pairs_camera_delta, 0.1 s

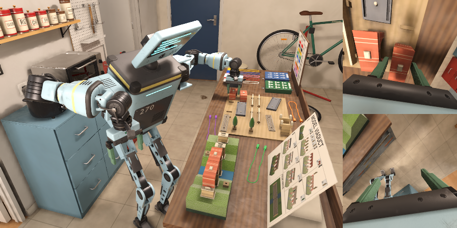R -165 147 938, 5 87 48, -74 36 -57, 110. L 440 -155 1775, 5 87 49, -93 -13 34, 61. Base. Camera 788, -5 -88 -48

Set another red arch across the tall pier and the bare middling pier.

R: position x=+0 y=+1 z=+0 | L: position x=+0 y=+0 z=+0 grip=-40 | base forward=+0 left=+0 turn_left=+0.0
